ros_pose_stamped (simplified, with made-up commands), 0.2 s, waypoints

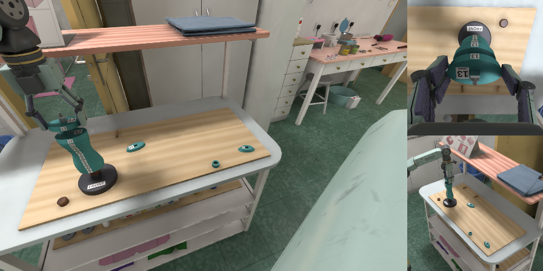R 747 -53 269, 2 0 -100, 38 93 1, 78. Base. Head -43 40. Camera 218 -58 543, 56 -52 -64, -68 -73 0
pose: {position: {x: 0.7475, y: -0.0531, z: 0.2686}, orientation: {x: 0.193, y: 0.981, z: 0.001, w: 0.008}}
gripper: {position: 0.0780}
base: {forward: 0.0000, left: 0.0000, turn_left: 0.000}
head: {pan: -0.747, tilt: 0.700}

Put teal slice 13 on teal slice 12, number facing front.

pose: {position: {x: 0.7474, y: -0.0530, z: 0.2478}, orientation: {x: 0.193, y: 0.981, z: 0.001, w: 0.008}}
gripper: {position: 0.0733}
base: {forward: 0.0001, left: 0.0001, turn_left: 0.000}
